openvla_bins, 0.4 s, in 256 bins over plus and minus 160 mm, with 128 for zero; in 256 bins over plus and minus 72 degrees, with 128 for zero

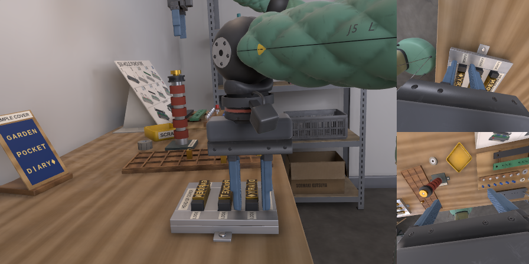R -56 -310 1061, 7 98 20, 10 -21 97, 110. L 76 98 484, 7 98 20, -99 4 16, 29. Camera 234, -7 -98 -20

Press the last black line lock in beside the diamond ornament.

128 128 128 128 128 128 255 128 122 127 128 128 128 67
